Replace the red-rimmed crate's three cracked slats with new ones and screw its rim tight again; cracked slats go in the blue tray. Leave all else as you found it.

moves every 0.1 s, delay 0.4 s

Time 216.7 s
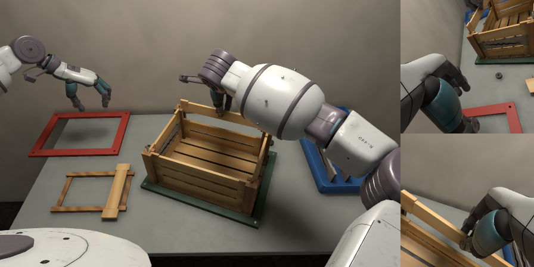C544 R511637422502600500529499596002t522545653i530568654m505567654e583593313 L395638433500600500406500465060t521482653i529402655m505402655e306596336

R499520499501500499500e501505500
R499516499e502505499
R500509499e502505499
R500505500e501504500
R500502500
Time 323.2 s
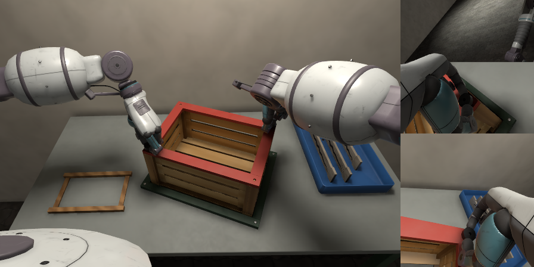C544 R551641406499600501572501570010t524536633i527577635m509555578e587553288 L454642384501600500437500577011t525464633i527422635m509444578e337583362

R498501500498557499500 L499501499501556502500e541491514
R498501501498547499500 L499500499500547502500
R498501501498534499500 L500500499501534502500e521488504
R499501500498518499500 L500501500501518501500
R499501500499507500500
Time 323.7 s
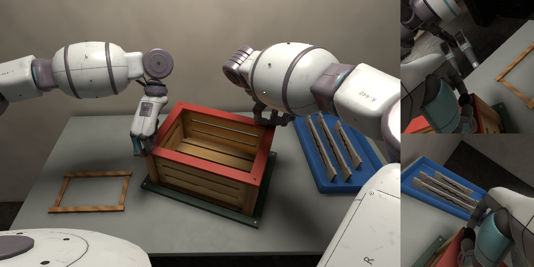C544 R551641406499600501597501477010t524535633i527577635m509555578e572558309 L454642383502600499531500595010t525464633i527422635m509444578e361582374

hold
hold
Rt501507497i501493497 L500500500t501494498i501507497
R500500501t500502499i500498499 L500499500t500498499i500502499
R500499501t500499500i500501500 Lt500501500i500499500
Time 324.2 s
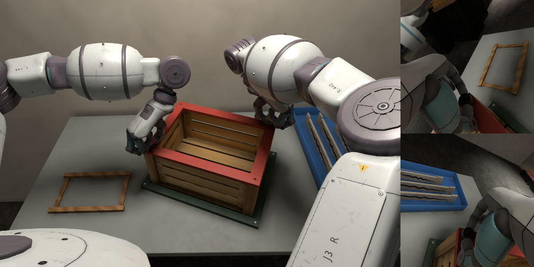C544 R550641406500600500580500439010t525535633i527577635m509555578e564563318 L454642382500600499567500574010t525464633i527422635m509444578e370579376

R500499500500498500500 L500498501500498500500
R500499500500488500500t500498500 L500498501500488500500t500501500
R501499500500475500500i500501500e511489486 L500498501500475500500t500501500i500500499
R501499500500459500500t501496500i500503500 L501499501500459500500t500504500i500497499
R502499500501447500500t500493500i499508500m500499505e532485466 L501499501500447500500t500507500i499493499m500501505
R502498499501441501500t500495500m500498508 L500499502500441500500i499493500m500500507
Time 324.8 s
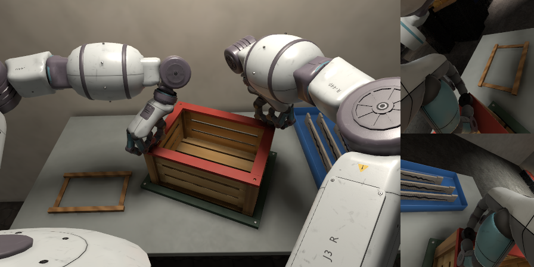C544 R550641406500600500580500440012t525535634i527579635m509555578e564563318 L454642383500600500567500575012t525465633i527421635m509444578e370578376

R502498499501440501500t499499500i499504500m500498509e545496454 L499499502500440500500t500501500i499496500m500500507
R501499500501439501500t499503500m500500508 L500499502500440499500m500500507
R501500501501440501500m500501506e547514454 L499499502500440499500m500501506
R501500501501446502500m500501505 L499499502500445499500m500501506
R501500501501452502500e534520466 L499499501500452498500
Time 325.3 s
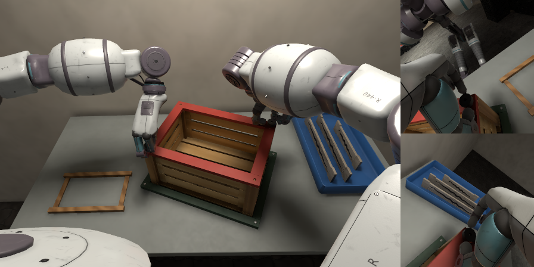C544 R551641406500600499599500511022t525528634i526586636m509554583e576557305 L454641383499600500497500600022t525472633i526414635m509445583e357578371

R502500501501456502500 L499500501501457498500
R502500502501460502500e522522480 L498499501501460499500
R501500502501464502500e520529486 L498499500501463499500
R500500502501465502500e519539492 L499499500501465499500
R501500502500466502500e517547498 L499500499501466499500
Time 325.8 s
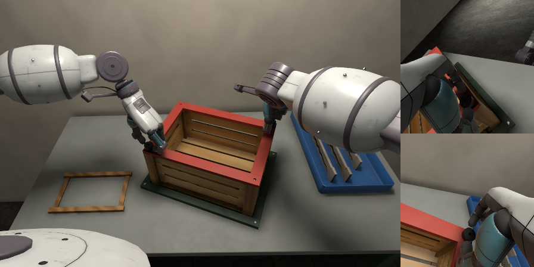C544 R551640407501600499544501590019t524530634i525587636m509554592e596564284 L454641384498600499414499551021t525470633i525413635m509446592e333577357

R501501501500468502500 L499500499501468500500e493481483
R501501501500469502500 L499500499501469500500
R500501501500468501500 L498500499501469500500
R499500501500468501500 L498499500501469500500e507476491
R499501501499469501500 L499500499501469501500
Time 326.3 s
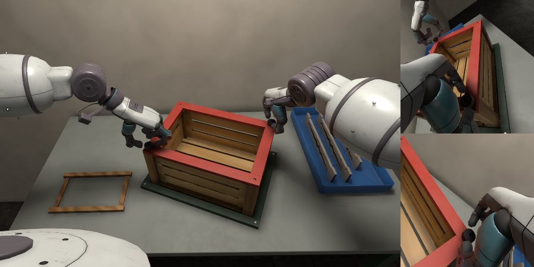C544 R551640407501600500478500598019t524530634i525586636m509554593e605580278 L453641384499600499401499486021t525470633i525413635m509446592e323570346

R499501501499469501500 L500500499501468501500e510490504
R499501501499466501500 L500500499501466501500e509506514
R499500501499462500500 L499501500500462501500e513516524
R498500502499458500500 L498501500500458501500e524509528
R498500501499454500500 L499501499501454502500e539489528
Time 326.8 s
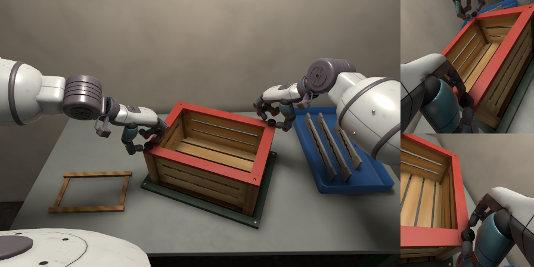C544 R551640408501600501429500570019t524530634i525586636m509554593e605593284 L453641384500600499424499435021t525470633i525413635m509446592e324558340

R498501500499450500500e459499547 L500500498501450502500
R499500499499447499500e453493548 L501499498500447502500
R499500499499444498500 L501499498500444502500
R497499499499446498500e451485539 L500500498500446503500
R497500499499458498500 L501500498500458503500
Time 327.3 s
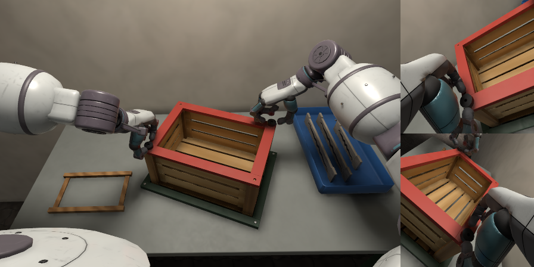C544 R550640408499600501400499507019t524530634i525586636m509554593e595599302 L452641384501600499485499401021t525470633i525413635m509446592e335560350

R499497499499470498500 L500500498499470503500
R500498498499483498500e477462507 L500500498499483502500
hold
hold
hold
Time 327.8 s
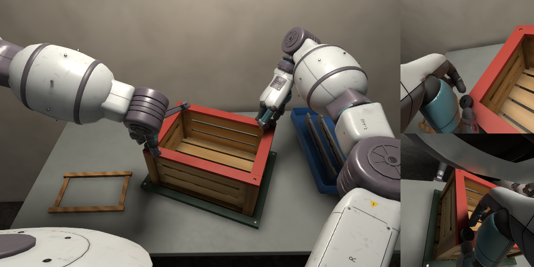C544 R549641408498600501429500429019t524530634i525586636m509554593e574594322 L453640383502600500565499424021t525470633i525413635m509446592e364547359

hold
hold
R500500500
R501501500
hold
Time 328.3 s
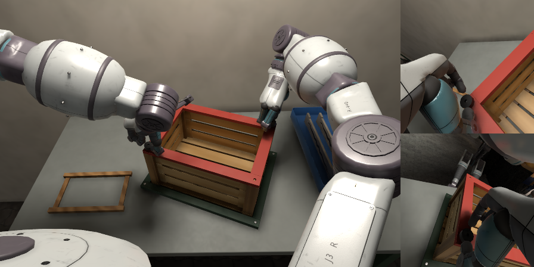C544 R549640407500600500445500416019t524530634i525586636m509554593e568585324 L452640383500600499579500439021t525470633i525413635m509446592e369546359

hold
hold
hold
Rt500502500i500496500 Lt500497500i500502500
R499501500t500504500i500495500 L500501500t499495500i500504501
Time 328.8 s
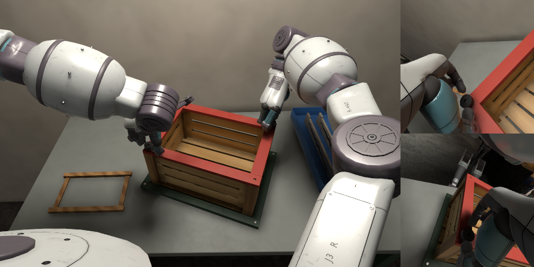C544 R550640407500600500445500416019t524530634i525586636m509554593e568585324 L452640383500600499579500438021t525470633i525413635m509446592e369546359

Ri500495500 L500502500501500500500i500504501
R500502500t500503500i501495500 L500502500t500497500i501504500
R500502500t500502500i501495500 L500501500t500502500i500505500
Rt500500499i501495500 L499502500t500504500i500505500
R499501500i500498499 Li500505500
R499502500499502500500t501504498i501495497m500500497 L500502500500502500500i500502500
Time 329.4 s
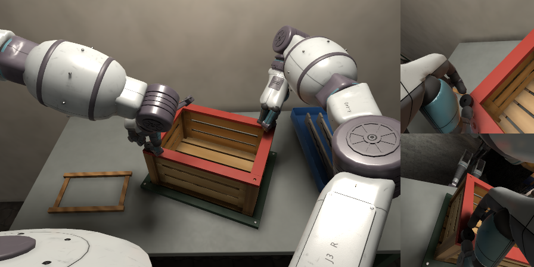C544 R549641407500600500445500416014t524533634i526582636m509554593e569585324 L453641383500600500579500438015t524466633i525416635m509446592e369546360

R500502501499512500500t501509497i501492496m500499496 L501501500500512500500t500497500i500502499
R501501501500524500500e515499489 L500501501500525500500t501493498i501505497m500500497e477506496
R501501501501540500500t501510497i502490496m500500496e530494477 L499500501500541499500t501490497i502508496m500501496
R501501501501553500500i502490496m500500496 L500500501500552499500t501491497i502509496
R501501501500557500500m500500496e547492456 L500499501500556499500t501490497i502510496m500500496
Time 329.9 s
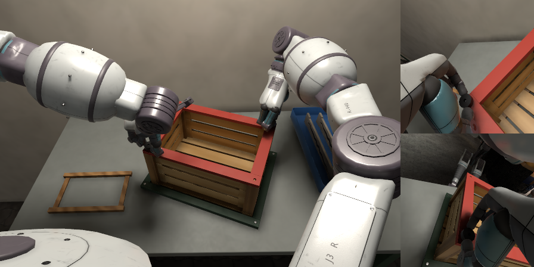C544 R549641407500600500444500417011t524534633i526578635m509554592e569585324 L452641383500600500578500438015t524470633i526422635m509446592e369546360

R502500501500555501500m500500496 L501499501500554499500m500500496
R502501500501552501500e540485451 L500499501500551499500m500500496
R502501499502549501500m500500496e533480452 L500499501500549498500m500500496e453518472
R501501499502546501500 L500499501500546498500m500500496e467496468
R501501499501540501500m500501497 L501499500500539498500e481487473
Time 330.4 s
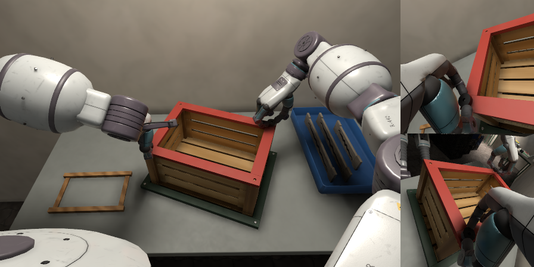C544 R550641408502600499403501475009t524536633i527577635m509554586e583583310 L452642384499600500516500401010t524465633i527423635m509446588e347554355

R501501499501534501500 L501499501500533498500m500499497e488492482
R501501499501531500500 L501499502499531498500
R501501499501530500500m500501499e494465483 L500499502499530499500
R500501499501527500500 L500499502500527499500m500499498
R500501499500524499500 L501499501500524499500
